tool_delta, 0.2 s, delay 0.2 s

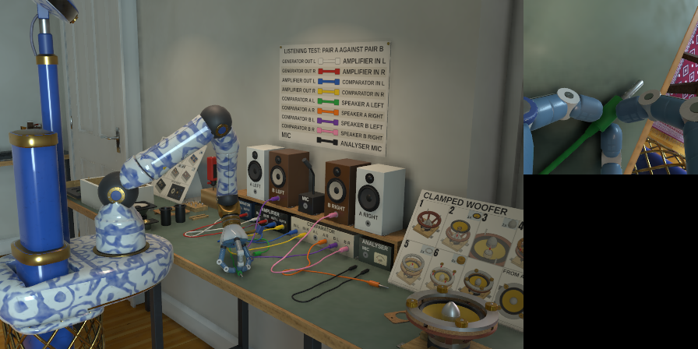R -71 633 1598, 17 80 -58, -71 -31 -63, 15, tips 0 -16 133, 12 7 133, -14 9 133. Base. Camera 642, 0 20 98, 100 0 0

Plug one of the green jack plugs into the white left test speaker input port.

R500500500500500500485t500504498i496498497m506496497 B500500500
